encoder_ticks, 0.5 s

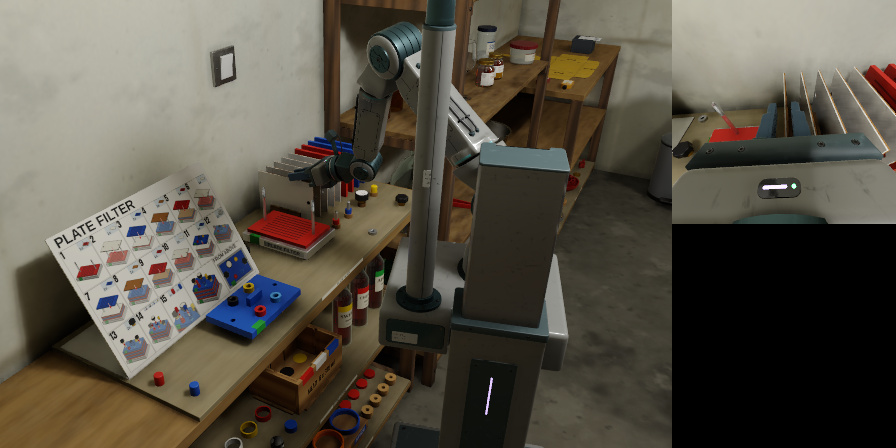R joints -66 42 -16 121 -27 -58 19, 379 536 147, 26 90 -34, 96 -28 0, 20. Torso joints 528. Base. Camera -1087 77 833, 85 20 -48, 23 -97 0
1298,2525,1861,3422,1740,1394,2265,20,528,0,0,2048

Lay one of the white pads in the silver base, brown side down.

1303,2554,1866,3415,1751,1373,2255,20,528,0,0,2048
